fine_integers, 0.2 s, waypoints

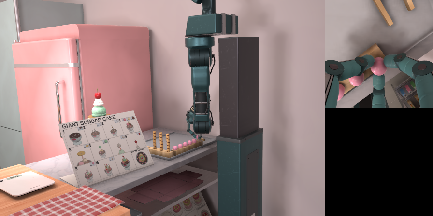R 302 -308 67, -3 -24 -97, -92 -37 12, 19, tips 0 -17 153, 15 8 153, -17 10 152. Base. Camera -756 1314 563, 62 -76 -16, -78 -63 -4
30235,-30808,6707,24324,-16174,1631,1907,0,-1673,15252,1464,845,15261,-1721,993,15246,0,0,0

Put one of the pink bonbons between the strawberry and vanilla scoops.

32759,-28136,10346,24330,-16161,1683,390,0,-1332,15061,916,525,14999,-1044,586,14950,20,1,-3
